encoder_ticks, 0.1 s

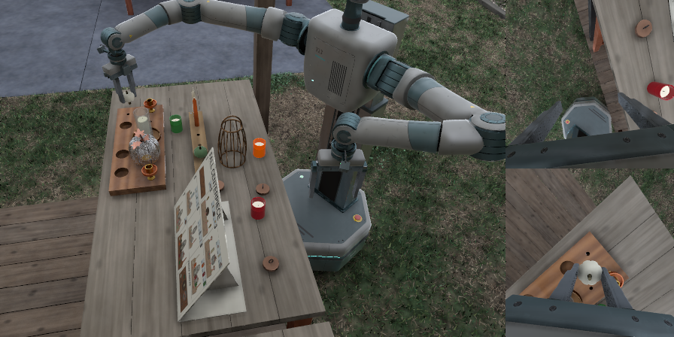R joints 102 59 -114 59 -76 81 -101, 666 -605 123, -1 1 -100, -99 -15 1, 49. L joints 122 60 -122 132 -82 79 -65, 468 342 149, 0 1 -100, 74 -67 -1, 128. Torso joints 685. Base. Camera 1231 776 1065, -49 -52 -70, -74 68 2
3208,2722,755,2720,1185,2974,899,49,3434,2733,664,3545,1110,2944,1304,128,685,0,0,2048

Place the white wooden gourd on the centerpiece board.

3149,2699,768,2650,1191,2937,853,40,3433,2734,663,3547,1110,2944,1304,128,686,0,0,2048
